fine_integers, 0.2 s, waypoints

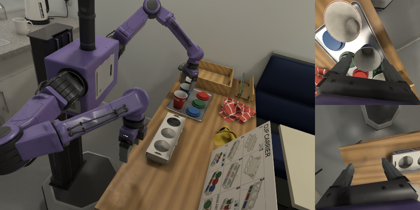R 352 -296 162, 0 0 -100, 13 99 0, 82. L 497 362 103, 0 0 -100, -61 79 0, 86. Base. Camera 473 -804 739, -9 81 -58, 96 22 15
35162,-29580,16237,-1994,-31347,11,8195,49728,36164,10321,10146,-29714,-64,8628,0,0,0

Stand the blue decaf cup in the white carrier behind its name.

35143,-29611,16231,-1996,-31348,3,8195,49689,36130,9401,10140,-29736,-60,8628,2,1,1
